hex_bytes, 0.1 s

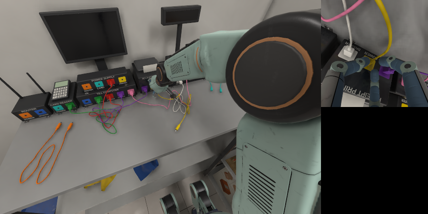R -29 439 548, -24 78 58, -93 0 -37, 21, tips 0 -19 147, 16 9 146, -16 9 146. Base. Head -21 47. Camera 490, 0 73 68, 100 0 0

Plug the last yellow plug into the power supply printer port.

8B77FE7277658E377BD748007F080180A80D800800800800800800800800800
